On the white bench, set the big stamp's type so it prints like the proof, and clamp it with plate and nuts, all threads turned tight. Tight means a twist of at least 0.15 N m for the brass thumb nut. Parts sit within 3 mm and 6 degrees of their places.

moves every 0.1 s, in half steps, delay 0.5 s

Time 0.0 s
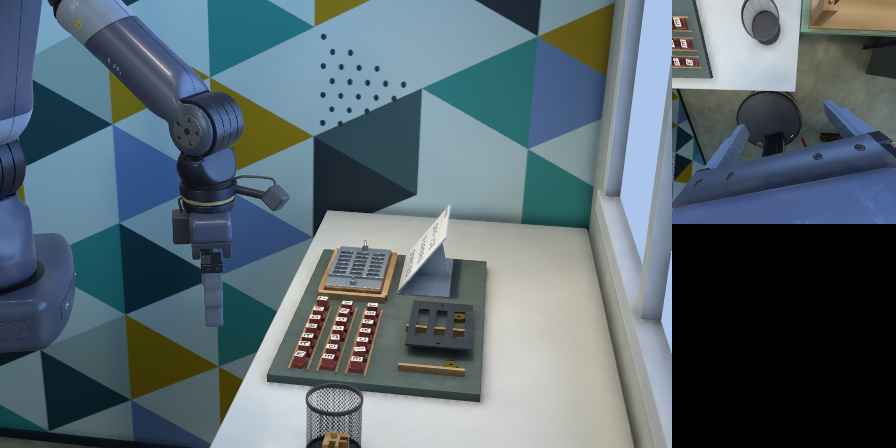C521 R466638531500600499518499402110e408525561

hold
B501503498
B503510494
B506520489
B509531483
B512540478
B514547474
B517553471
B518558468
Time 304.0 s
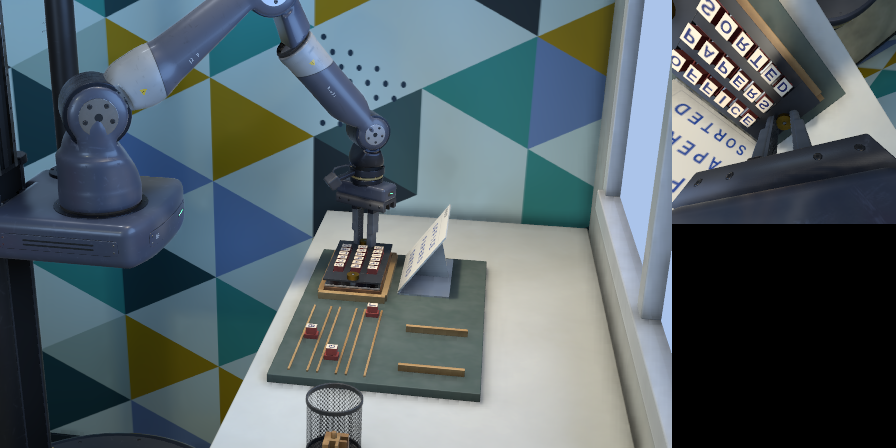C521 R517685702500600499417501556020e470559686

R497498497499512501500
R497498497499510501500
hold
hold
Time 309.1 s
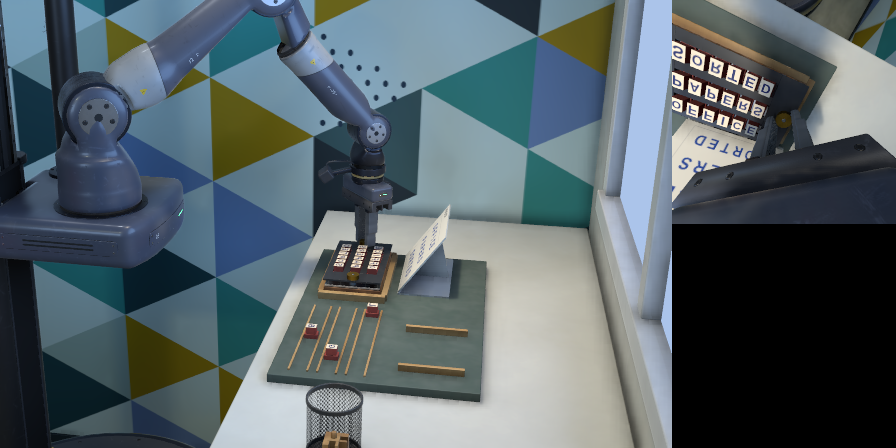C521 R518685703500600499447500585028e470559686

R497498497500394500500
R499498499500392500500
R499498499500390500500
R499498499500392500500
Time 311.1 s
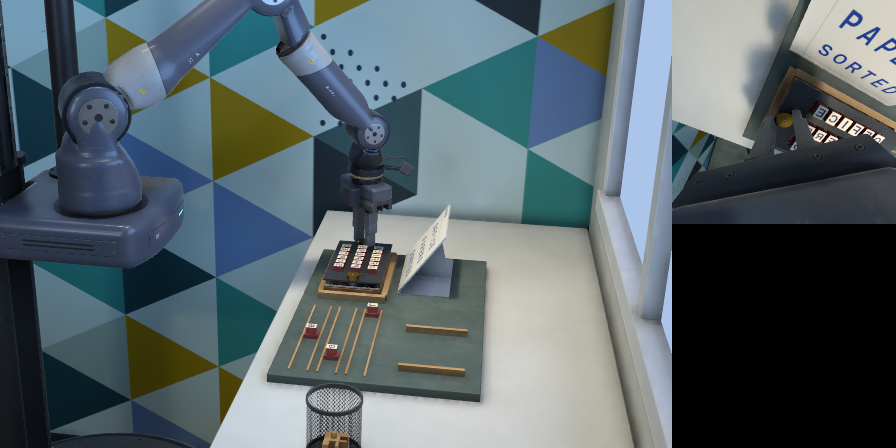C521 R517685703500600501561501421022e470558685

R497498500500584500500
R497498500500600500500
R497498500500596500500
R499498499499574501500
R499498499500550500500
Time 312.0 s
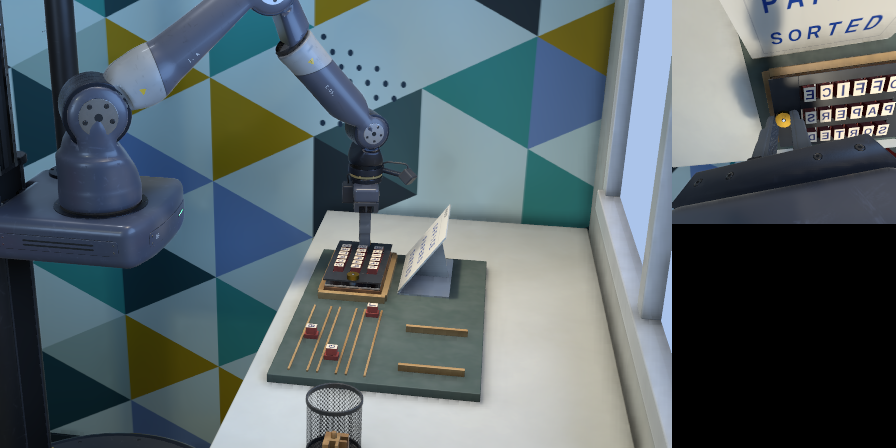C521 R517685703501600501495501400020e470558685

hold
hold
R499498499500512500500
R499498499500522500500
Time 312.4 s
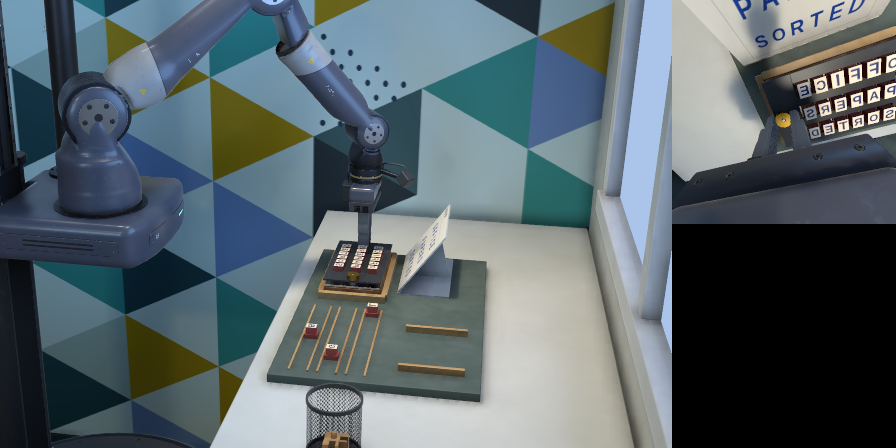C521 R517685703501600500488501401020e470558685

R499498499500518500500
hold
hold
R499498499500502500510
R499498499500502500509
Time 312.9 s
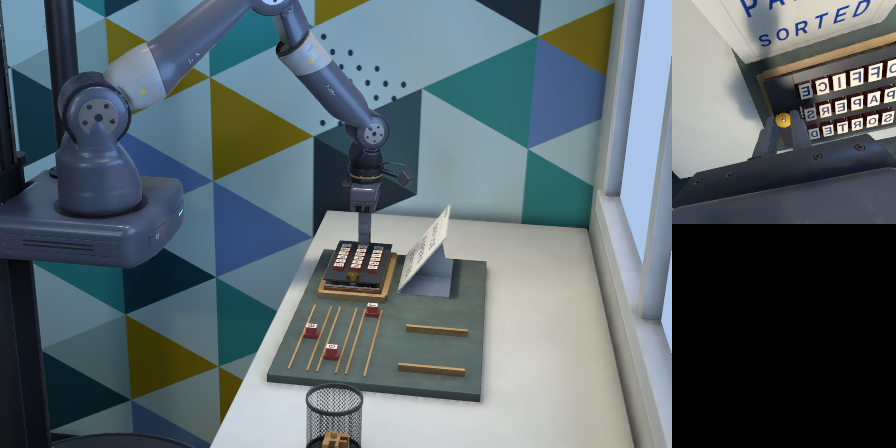C521 R517685703501600500486501401020e470558685

hold
hold
R497496497
R497480497500502500500
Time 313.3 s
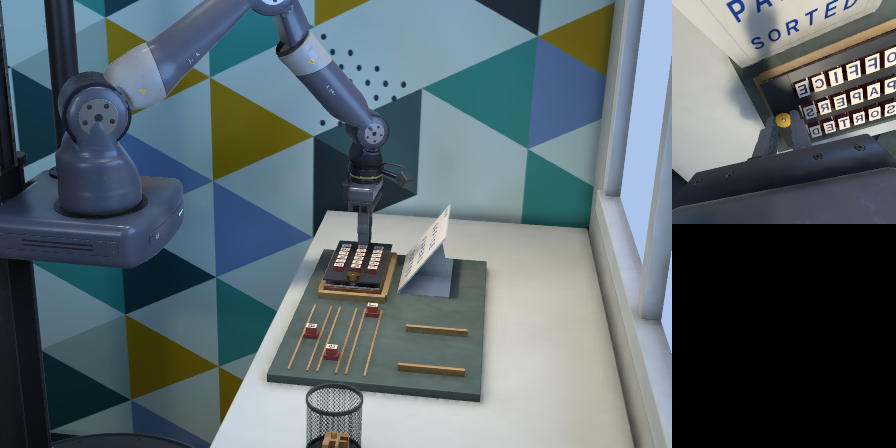C521 R517685703501600500479500402020e470558685

R497466489500504500500
R492468453500510500500
R486478414500516500500
R482488387500522500500
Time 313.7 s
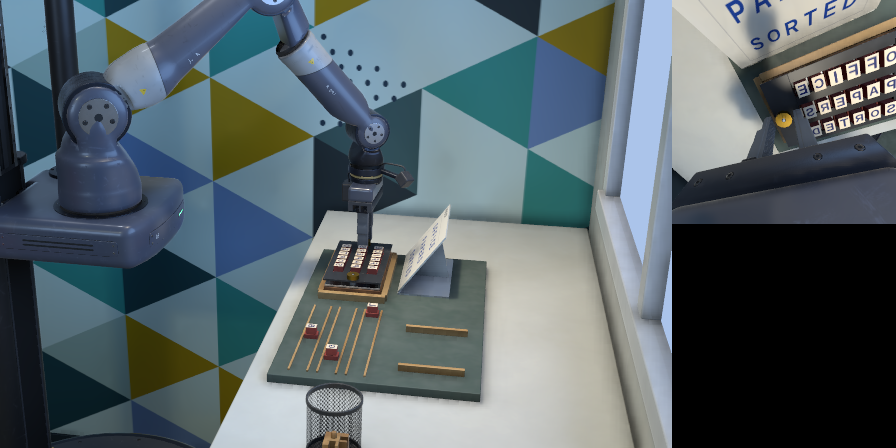C521 R517685703501600500479500402029e470558685

R480494377500522500500
R482498384500520500500
R485500398500520500500
R488500424499516501500
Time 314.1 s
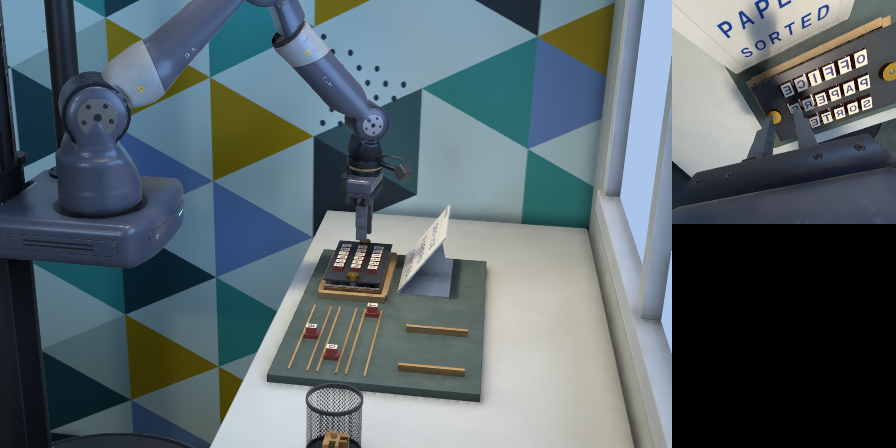C521 R516679696501600500473500404029e468554682

R491502449499510501500
R495506473
R497510489500502500500
R499508496
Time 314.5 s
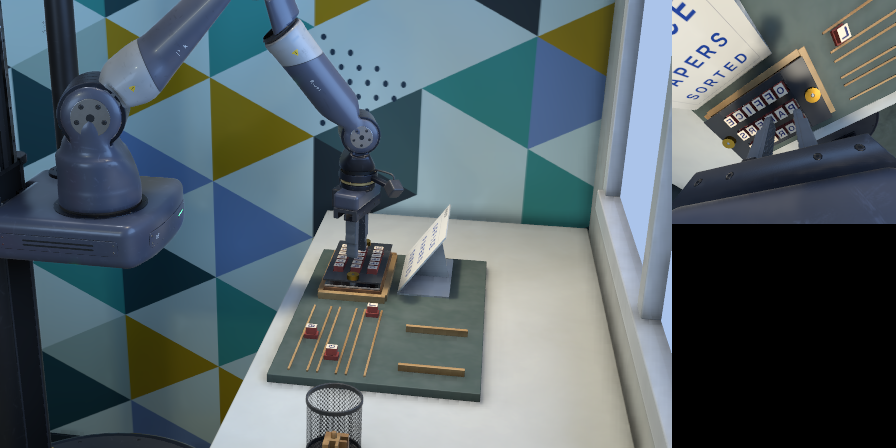C521 R512678671501600501458501409029e467549668

R499504499
R499502499
hold
R499500499
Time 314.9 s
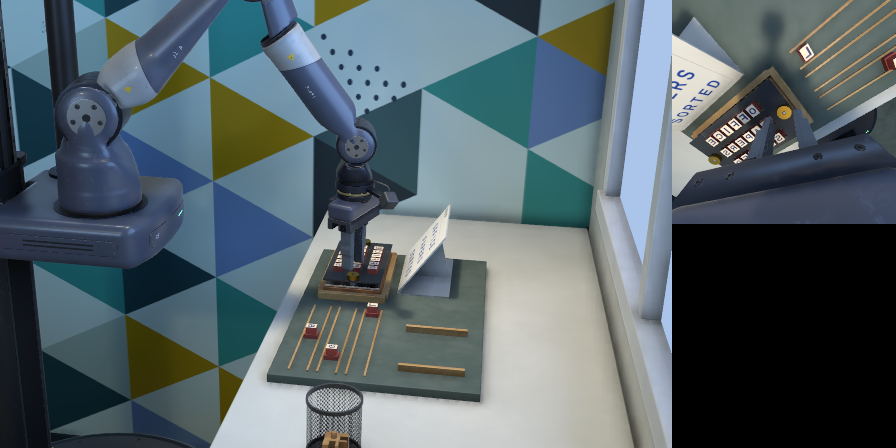C521 R511680661500600500452500412029e467549660

hold
hold
R497500500
hold
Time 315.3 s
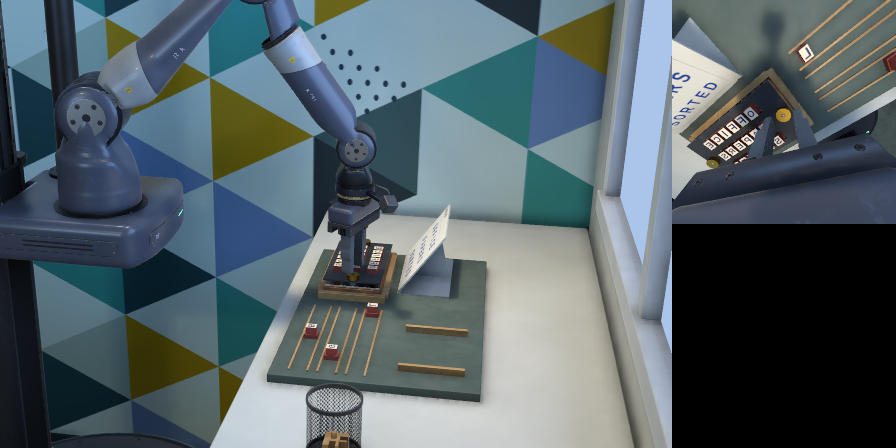C521 R511681661500600500452500412029e468550660

hold
hold
R500510500
R500520500
R500518500
R500508500
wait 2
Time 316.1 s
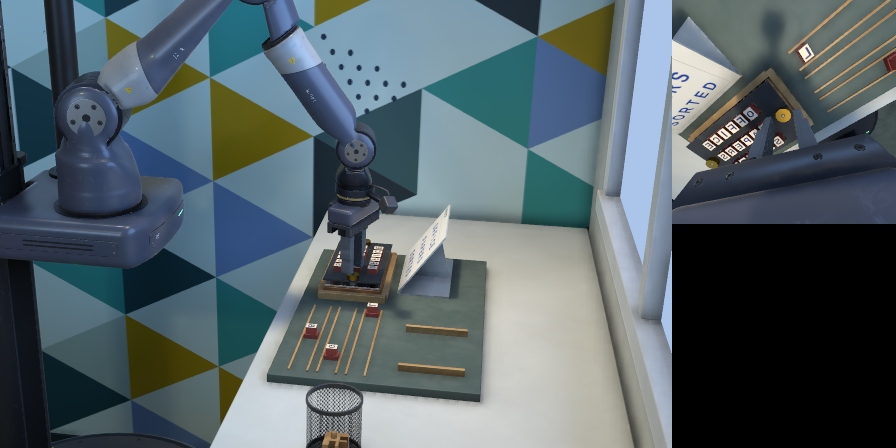C521 R511681661500600500452500412029e468550660

R499500499500500500481
hold
hold
hold
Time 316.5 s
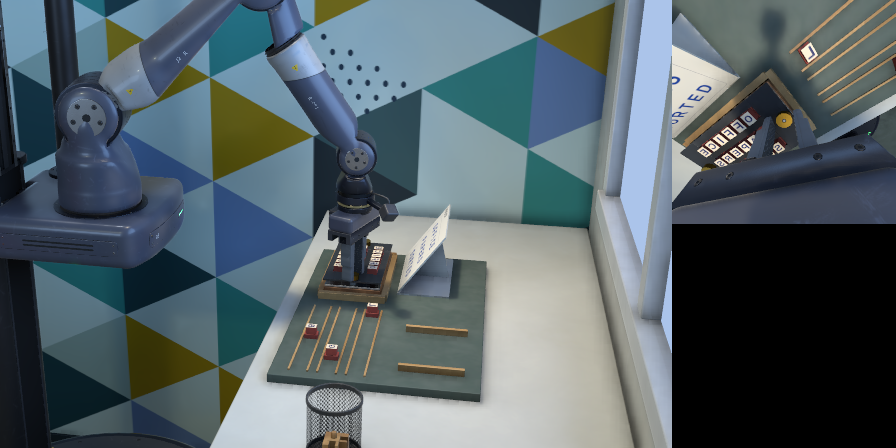C521 R511685661500600500452500412029e470552660

hold
hold
hold
hold
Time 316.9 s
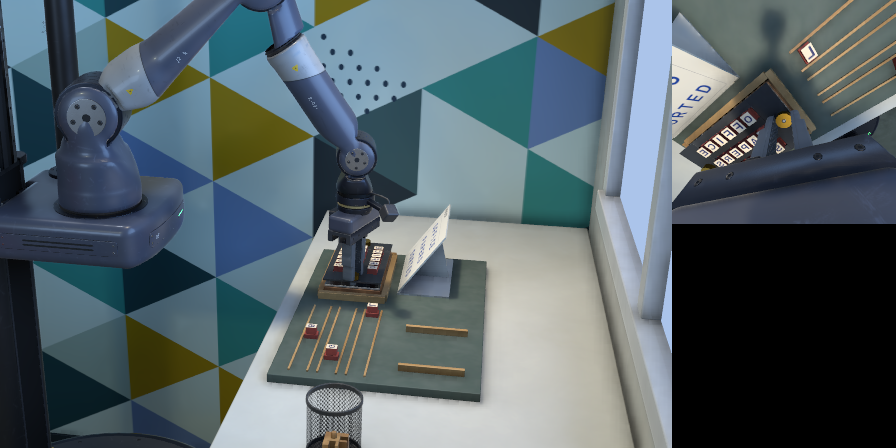C521 R511685661500600500452500412022e470552660

R499500501
hold
hold
R499500501500546500500
R499500501499590499500
R499500501500608500500
R499500501500604500500
R499500501500580500500
R499498499500484500500
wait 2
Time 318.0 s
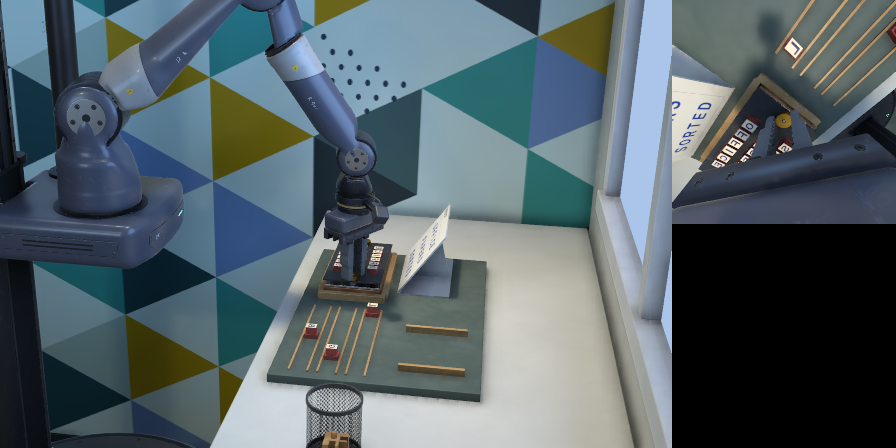C521 R511685661500600500427500432022e470552660

hold
hold
R497498500500512500500
R499498499500522500500
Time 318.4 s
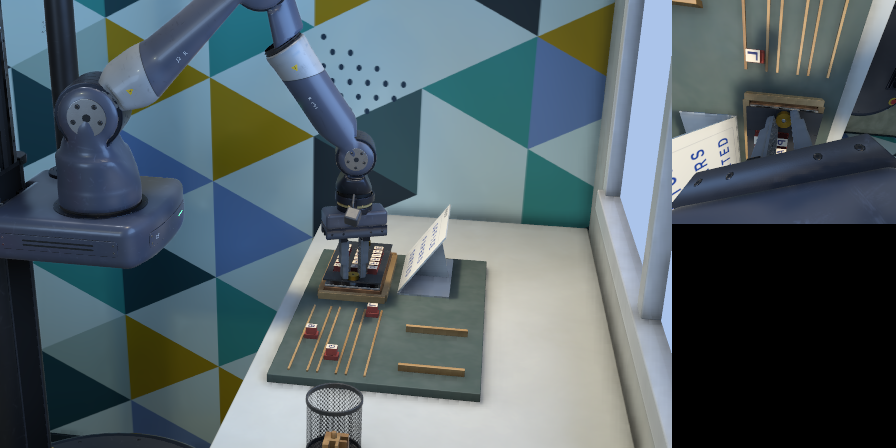C521 R511685661500600500406500466022e470552661

R499498499500518500500
hold
hold
hold
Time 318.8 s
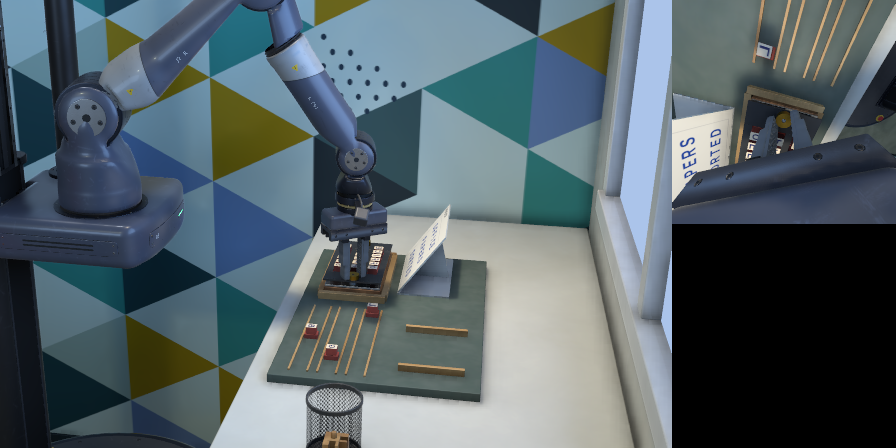C521 R511685661500600500409500459021e470552660

hold
hold
hold
hold
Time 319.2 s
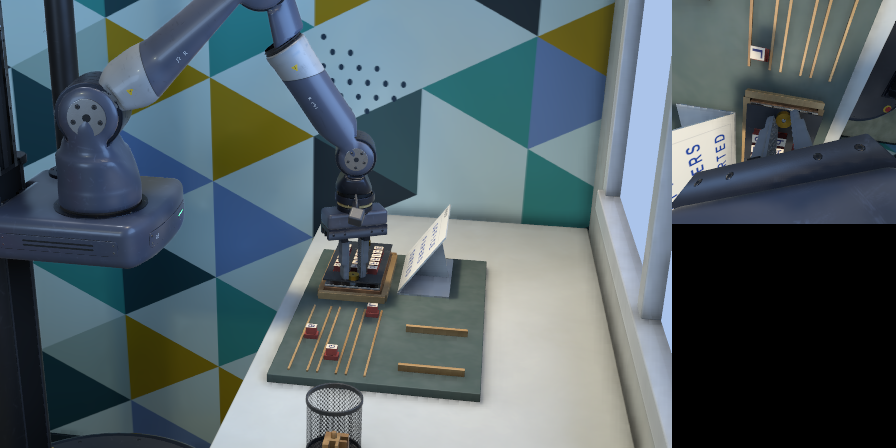C521 R511685661500600500405500468021e470552660

R499498499500508500500
R499498499500514500500
R499498499500512500500
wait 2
R499498499500512500500
R499498499500518500500
R499498499500514500500
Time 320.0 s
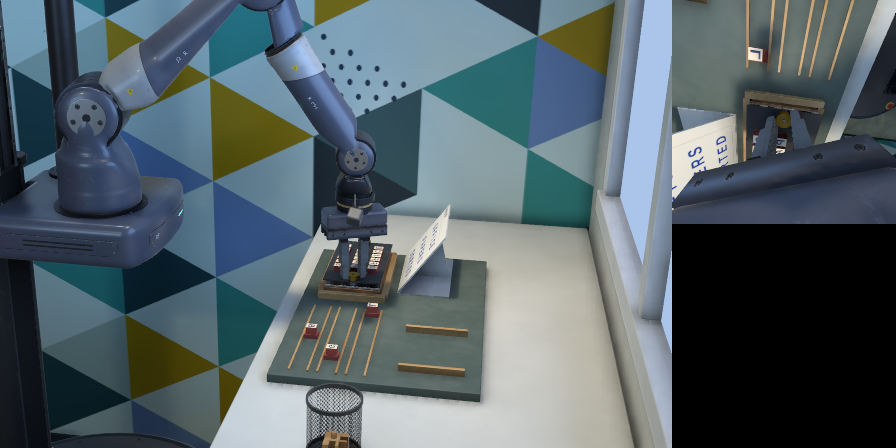C521 R511685661500600500404500472021e470552660

hold
hold
R499498499500518500500
R499498499500534500500
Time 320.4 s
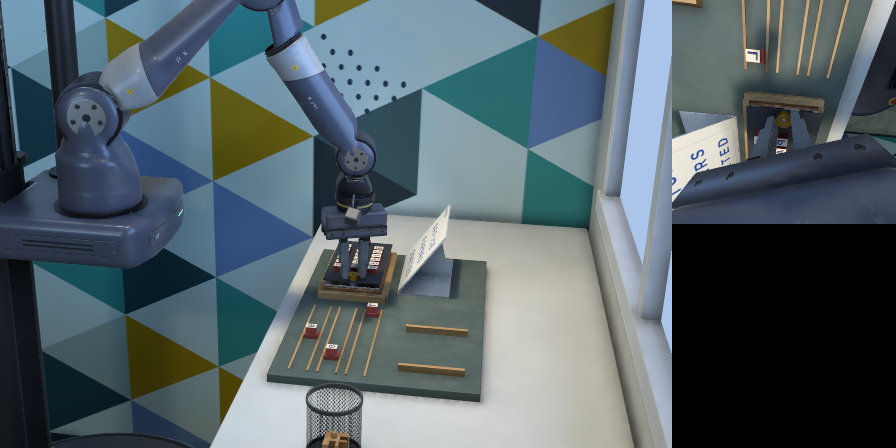C521 R511685661500600500403500477022e470552660

R499498499500538500500
R499498499500538500500
R499498499500538500500
R499498499500538500500
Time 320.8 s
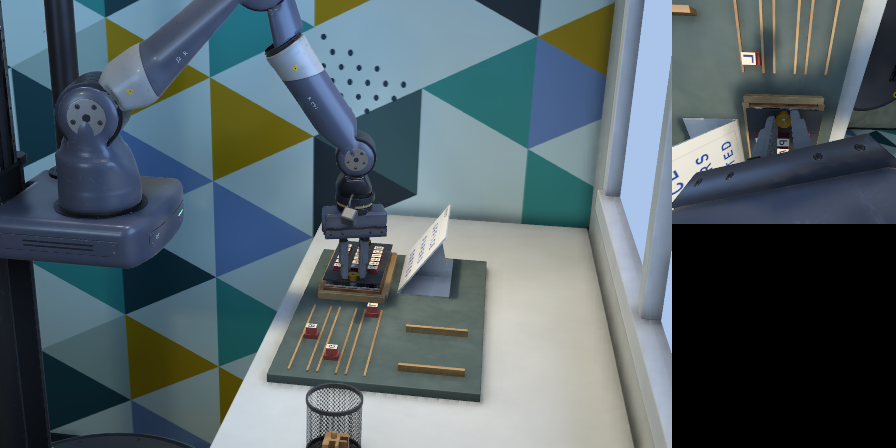C521 R511685661500600500402500482022e470552660

R499498499500540500500
R499498499500538500500
R499498499500530500500
R499498499500520500500
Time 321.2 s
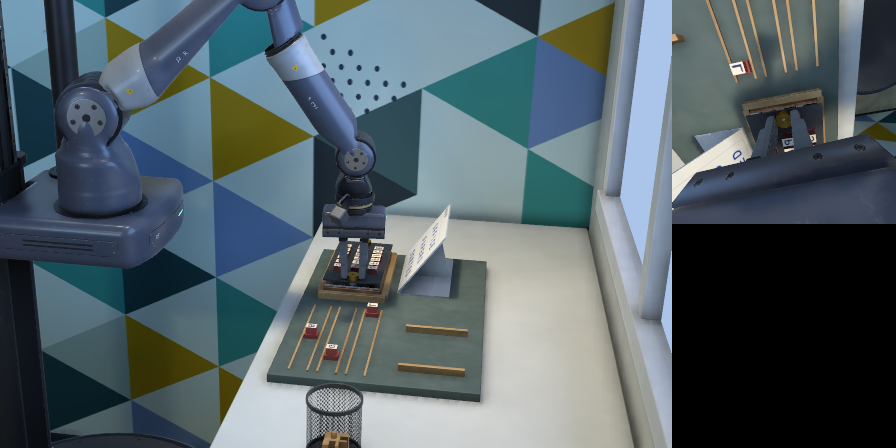C521 R511685661501600500400501507022e470552660

R499498499500494500500
hold
hold
hold
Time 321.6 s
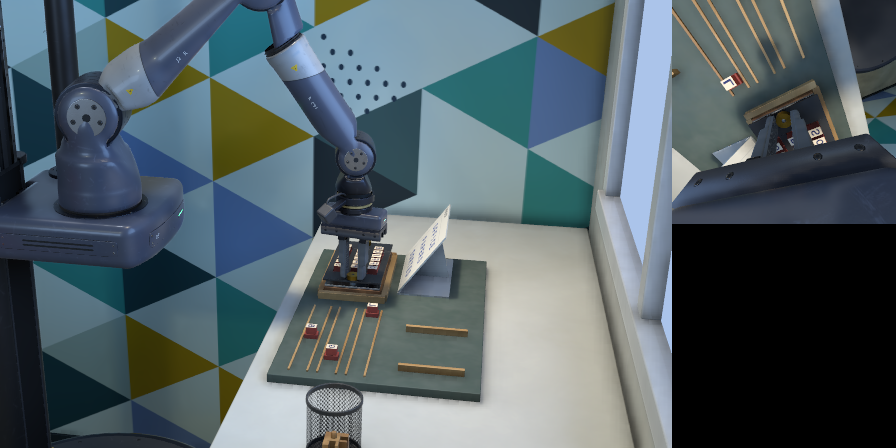C521 R511685661501600500406501534022e470552660

hold
R497498500500496500510
R497498500500496500508
hold
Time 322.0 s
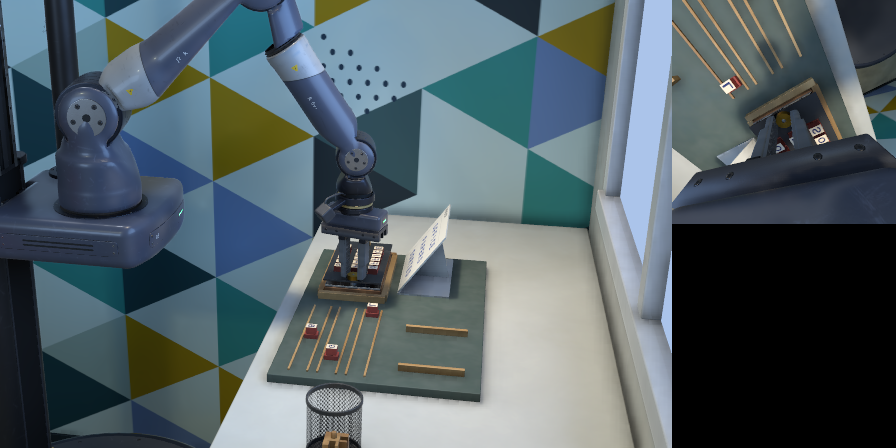C521 R512685661501600500407501537022e470552660

hold
R499492499
R499478499
R497454500500500500531
R496428501
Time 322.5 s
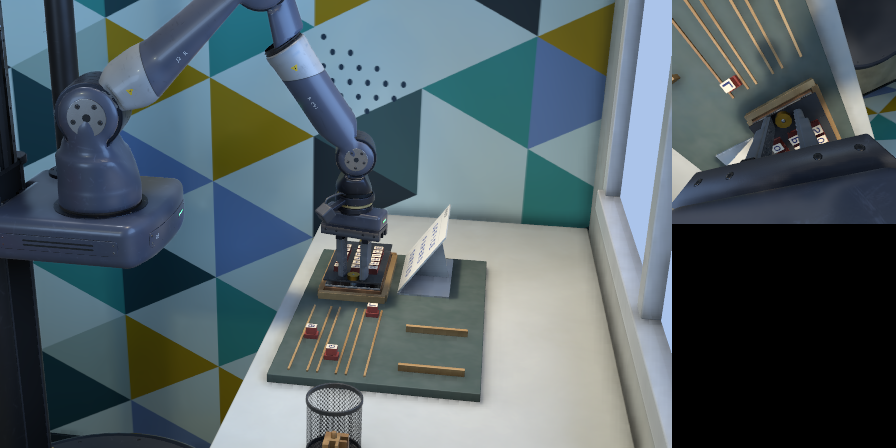C521 R511685661501600500406500535029e470552660

R492408506
R486398514
R478404523
R473418527
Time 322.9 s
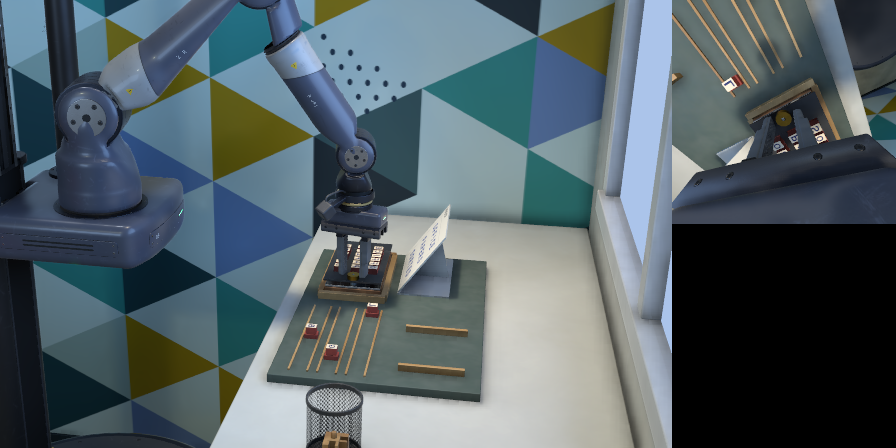C521 R511683661500600500406500535030e469551660

R475440526
R480462520
R486480511
R492490506
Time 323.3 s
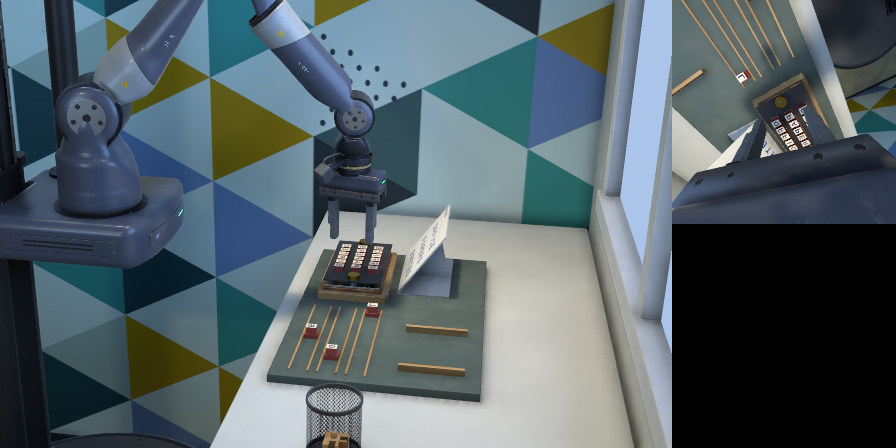C521 R510664663501600500406501535061e458539661

R496494504
hold
hold
R499498499
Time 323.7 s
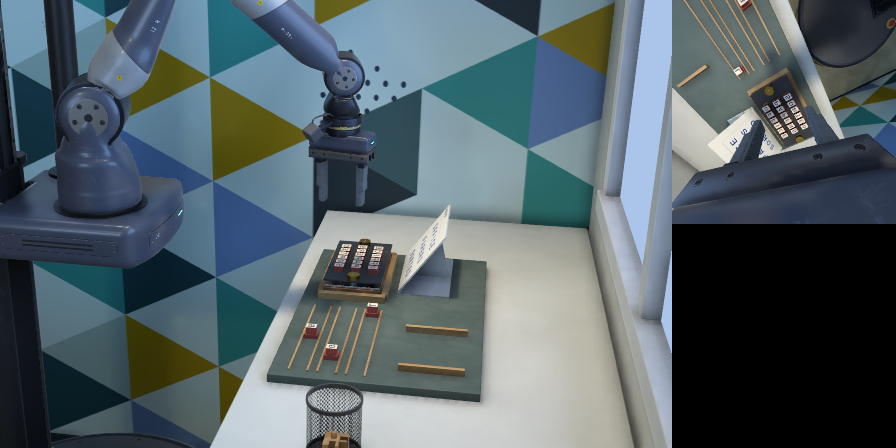C521 R505651668501600500406501535061e447531663

hold
hold
hold
hold
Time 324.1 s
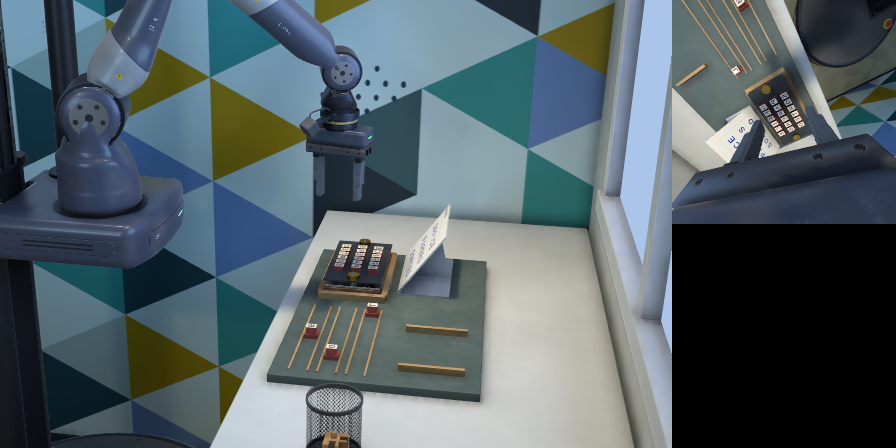C521 R504649669500600500406500535061e445530664

hold
hold
hold
hold
